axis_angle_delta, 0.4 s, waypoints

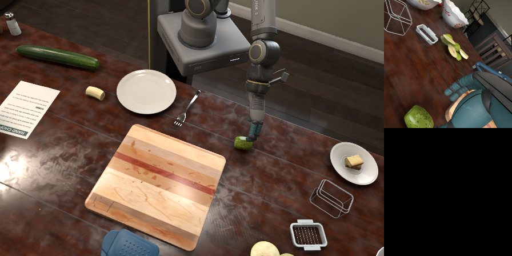R 522 -37 97, 0 0 -100, 88 -47 0, 57, tips 13 5 105, 18 74 106, 3 74 105. Camera 881 -457 780, -50 31 -81, 39 91 11

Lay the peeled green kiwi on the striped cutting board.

position: 0.1 0.1 -7.7; rotation: 0.08 -0.07 -0.99 4.1; gripper: 5.8; thumb: 0.0 0.0 0.0; index: 0.0 0.0 0.0; middle: 0.0 0.0 0.0
